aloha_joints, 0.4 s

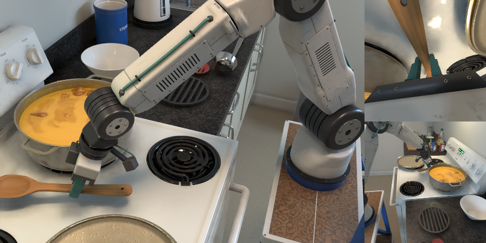R joints -40 26 101 -14 34 32, 767 382 48, 35 12 -93, -32 95 0, 22. Camera 374 954 735, 21 -78 -59, -95 -30 5
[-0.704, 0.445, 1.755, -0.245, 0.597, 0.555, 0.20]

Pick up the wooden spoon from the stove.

[-0.701, 0.362, 1.666, -0.180, 0.784, 0.479, 0.00]
